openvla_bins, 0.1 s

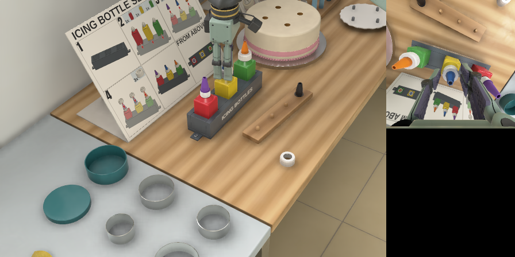R 81 -153 1275, 6 75 66, -31 64 -70, 44. Base. Camera 869, -5 -75 -66

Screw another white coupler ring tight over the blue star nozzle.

128 128 128 126 94 98 93 128 128 128
